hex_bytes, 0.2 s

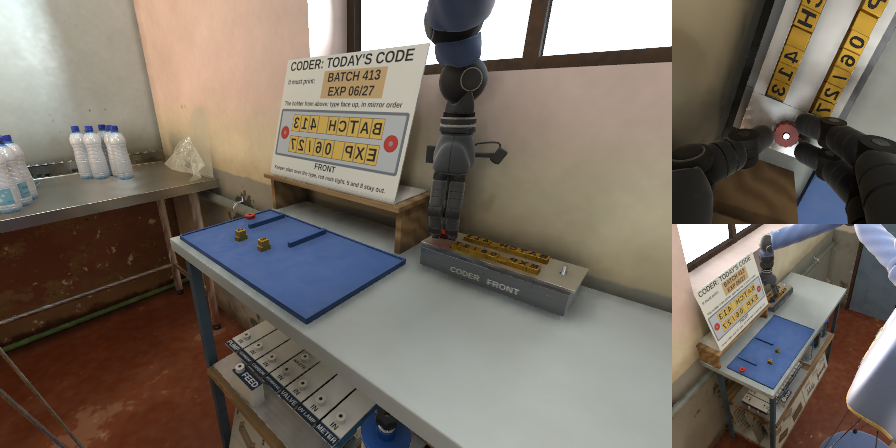R 214 247 614, 0 100 0, -44 0 -90, 19, tips 0 -21 176, 15 20 178, -15 21 178. Base. Camera 320, -1 36 93, 100 2 0

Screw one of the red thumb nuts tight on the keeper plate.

8017FE8467FD7F54CBE538008008008007DC8078007E77FD800800800
